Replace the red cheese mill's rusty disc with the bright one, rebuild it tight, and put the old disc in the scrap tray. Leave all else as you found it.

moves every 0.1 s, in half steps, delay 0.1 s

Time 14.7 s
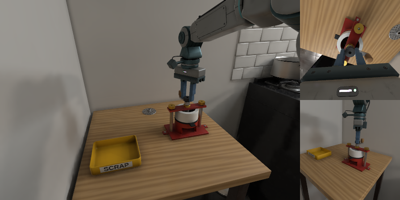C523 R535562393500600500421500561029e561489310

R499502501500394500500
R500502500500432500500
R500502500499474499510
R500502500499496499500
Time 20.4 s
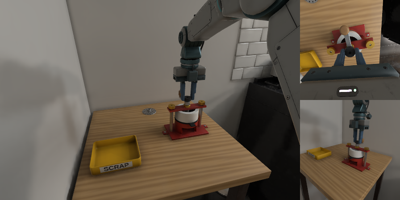C523 R535562393500600500594500533029e548484308

R500500500499380499500
R500500500497380500500
R500500500499378501500e533510505
R500500500500378500500
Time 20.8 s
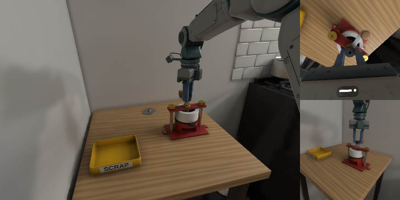C523 R535562393500600500537500593029e553485309

R500500500500378500500
R500500500497378500500
R500500500497378500500
R500500500499380501500
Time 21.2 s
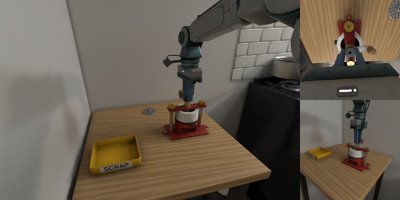C523 R535562393500600500453500588029e559487309

R500500500497380500500
R500500500499382499500
R500500500499394499500e527518508
R500500500499434499500
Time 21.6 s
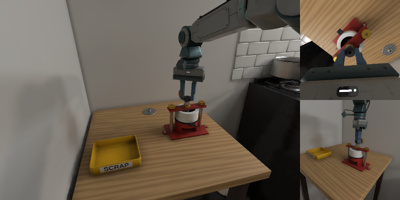C523 R535562393500600500404500527029e564490311

R500500500499474499510
hold
hold
R500500500500500500500
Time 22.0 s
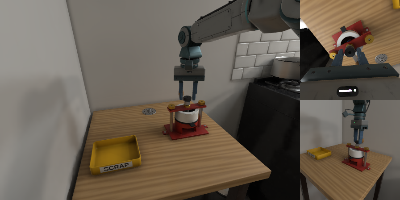C523 R535562393500600500401500515039e565491311

R500500500500508500500
R500500500500548500500
R500500500500590500500
R500498500500614500500
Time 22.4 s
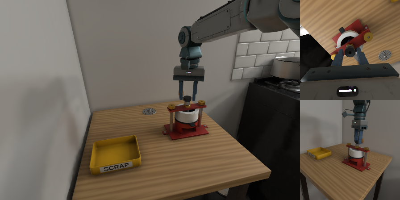C523 R535562393500600500411500545039e563490311

R500500500500620500500
R500500500501622499500
R500500497501622499500
R499498499500622500500
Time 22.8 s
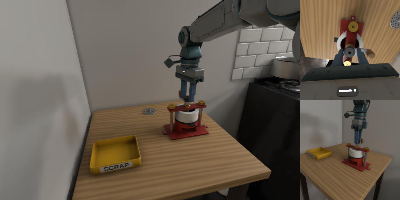C523 R535562393500600500476500597039e557487309

R500498500500622500500
R500500500500620500500
R500500500501620499500
R500500500501622499500
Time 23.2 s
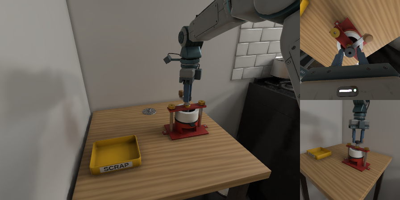C523 R535562393500600500557500582039e551485308

R500500500500622500500
R501500499500622500500
R501500499500620500500e480496498
R500500500500620500500
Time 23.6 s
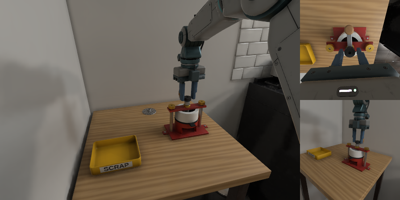C523 R535562393500600500600500510039e546484308

R500500500500622500500
R500498500501622499500
R499498499501620499500
R500500500500620500500
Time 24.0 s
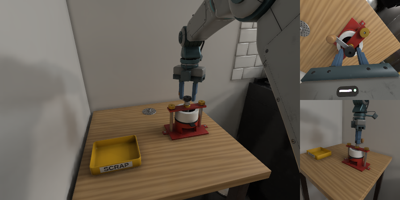C523 R535562393500600500573500431039e541484307

R501502501500622500500
R500500500500622500500
R500498500501612499500
R501500499501572499500
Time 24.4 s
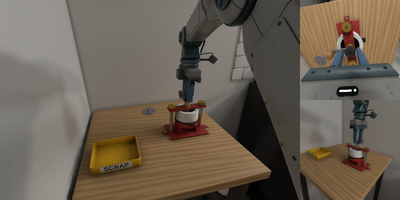C523 R535562393500600500497500400039e536484307

R500502500500530500500
R500500500
hold
R500500500500498500482
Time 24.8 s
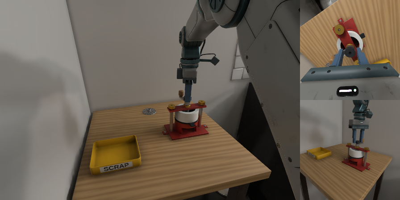C523 R535562393500600500484500401039e535484307

hold
hold
hold
R500500500500492500500
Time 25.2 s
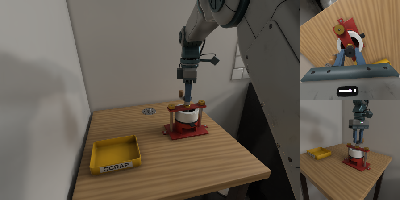C523 R535562393500600500485500401029e535484307

R501500499500452500500
R501500499500410500500
R501500499500386500500
R501500499500380500500
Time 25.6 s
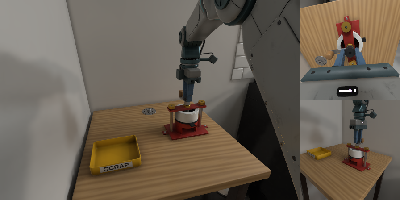C523 R535562393500600500536500407029e538484307

R501500499500378500500e533500502
R500500500499378501500
R500500500499378501500
R501500499500378500500
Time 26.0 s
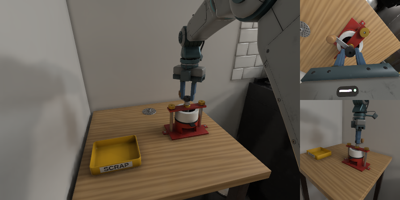C523 R535562393500600500597500477029e544484308

R501500499499378501500
R501500499497378500500
R501500499499380499500
R501500499497380500500
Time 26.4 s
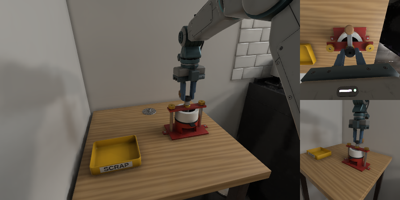C523 R535562393500600500587500549029e549484308

R500500500497378500500
R500500500499378499500
R500500500500378500500
R500500500497378500500e534512506
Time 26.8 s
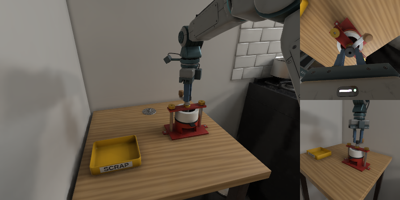C523 R535562393500600500520500598029e554486309

R500500500499378499500
R500500500499380501500
R500500500499380501500
R500500500497378500500
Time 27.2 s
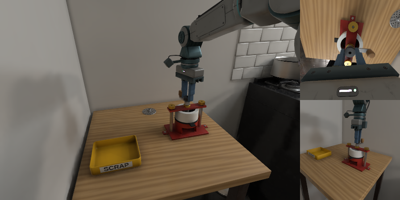C523 R535562393500600501439500579029e560488310

R500500500497378500500
R500500500499388499500
R500500500499428499500
R501500501499470499510
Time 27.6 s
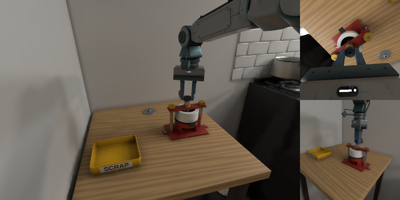C523 R535562393500600500402500518029e565490311

hold
hold
hold
R499500499500508500500
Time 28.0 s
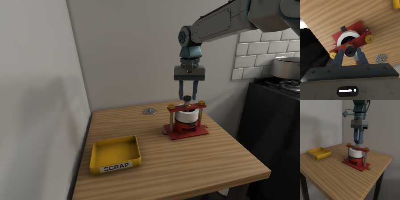C523 R536562393500600500401500515039e565491311

R499500499500548500500
R499500499500590500500
R500500500500616500500
R500500500500620500500
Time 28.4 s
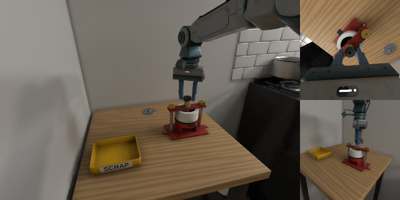C523 R535562393500600500422500563039e561489310

R500498500501622499500
R500498500501622499500
R500498500501622499500e480492496
R501500499500620500500
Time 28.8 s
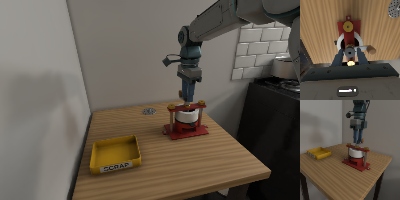C523 R535562393500600500508500600039e556486309

R501500499500620500500
R500500500500622500500
R500498500501622499500
R500500500501622499500
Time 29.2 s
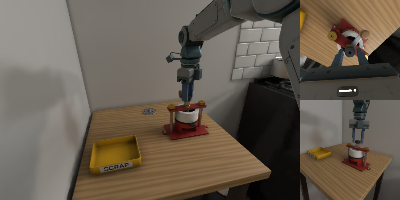C523 R535562393500600500574500568039e551485308

R500500500500620500500
R500500500500620500500
R503500500500622500500
R501500499501622499500
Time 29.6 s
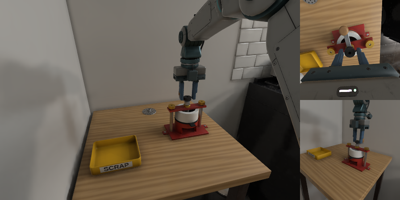C523 R535562393500600500599500489039e545484308

R500500500501620499500
R500498500501620499500
R500498500500622500500
R500500500500622500500
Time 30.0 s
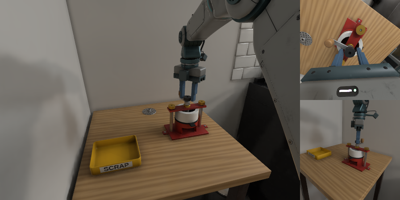C523 R535562393500600500547500412039e540484307

R500502500500620500500
R500500500501612499500
R500498500501572499500
R500500500500530500500
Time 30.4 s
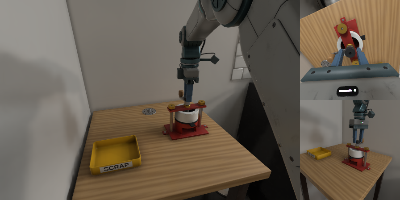C523 R535562393500600500487500401039e535484307

hold
hold
R500498500500498500482
hold
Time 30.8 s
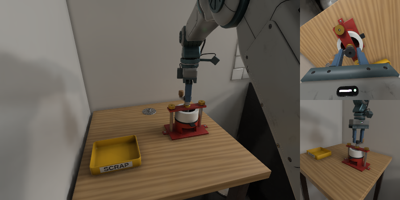C523 R535562393500600500484500401029e535484307

R500500500
hold
R500500500500492500500
R500500500500454500500
R500500500500410500500
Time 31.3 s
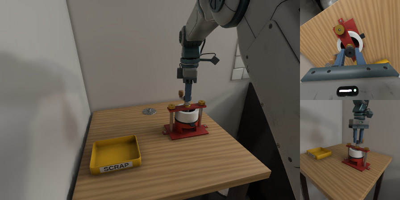C523 R535562393500600500489500401029e535484307

R500500500500384500500e533496499
R500500500500380500500
R501500499499378501500
R501500499499378501500
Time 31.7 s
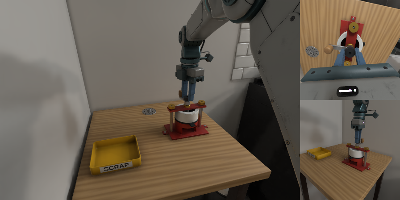C523 R535562393500600500572500430029e541484307

R501500499499378501500
R501500499499380501500
R501500499497380500500
R501500499497378500500
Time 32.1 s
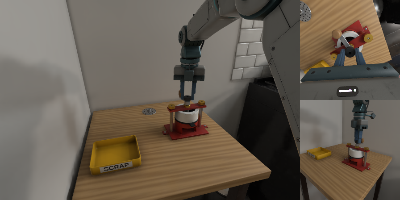C523 R535562393500600501600500508029e546484308

R501500499497378500500
R501500499497378500500
R501500499497380500500
R501500499499378499500
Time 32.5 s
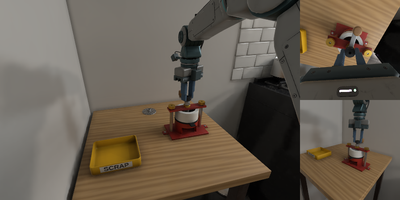C523 R535562393500600501567500575029e552485308

R501500499499378499500
R501500499499378499500
R503500500499380499500e532514507
R503502500499378499500
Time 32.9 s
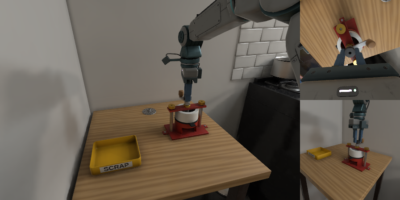C523 R535562393500600501487499599029e557486309

R503502500499378499500
R501502501499378499500
R501502501499380499500
R501500501497388500500
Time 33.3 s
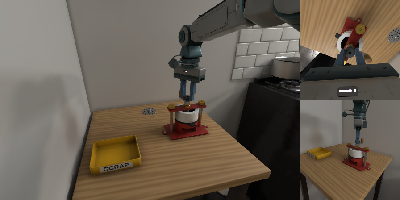C523 R535562393500600500417500555029e563489310

R501494501500428500500
R500488500500470500500
hold
hold
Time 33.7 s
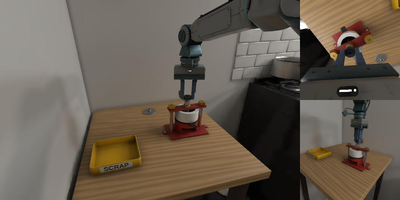C523 R535560393500600500401500515029e565490311

hold
hold
R500492500
R500486497500504500500
R499486480501518501500
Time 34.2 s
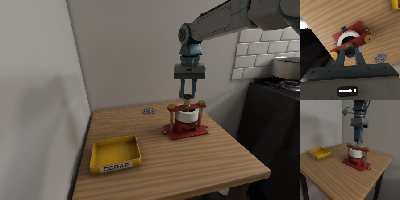C523 R536559393500600500401500515029e564490310

R497496458500536500500
R496514435500556500500
R495536421500570500500
R496554417500576500500
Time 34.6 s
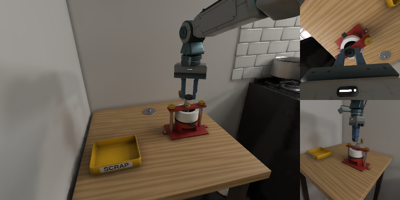C523 R535560384500600500410500543029e564481301

R497562419500578500500
R497568428500578500500
R496574435500580500500
R498580442500580500500
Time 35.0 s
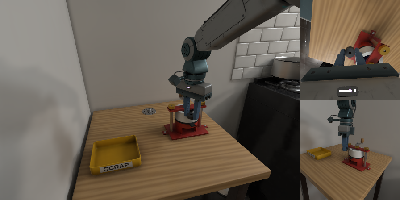C523 R534573368500600500446500584029e560474293

R496586451500576500500
R498580466500564500500
R499572480500550500500
R501554493500528500500
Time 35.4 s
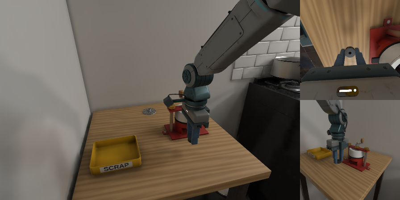C523 R534590359500600500493500600029e556476296

R500538497
R500522500
R500516500
hold
